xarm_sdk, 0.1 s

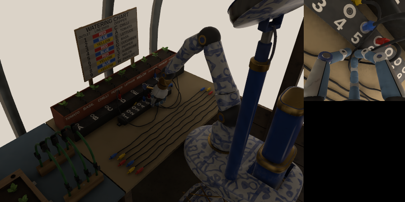R 537 -27 37, 33 7 -94, 22 -97 1, 11, tips 0 -16 147, 8 4 143, -14 8 146. Base. Camera -322 887 1037, 55 -57 -62, -73 -69 -1
arm.set_servo_cartesian([537.5, -27.5, 36.8, 179.6, -19.9, 13.1])
arm.set_gripper_position(67)
arm.move_thumb(0.0, -16.1, 146.6)
arm.move_index(7.7, 4.5, 142.9)
arm.move_middle(-13.8, 7.9, 146.5)
base.move(0.0, 0.0, 0.0)

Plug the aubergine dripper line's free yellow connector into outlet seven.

arm.set_servo_cartesian([538.5, -26.8, 34.0, 179.7, -19.7, 13.0])
arm.set_gripper_position(123)
arm.move_thumb(0.0, -16.3, 146.7)
arm.move_index(19.3, 11.1, 149.0)
arm.move_middle(-14.1, 8.6, 146.6)
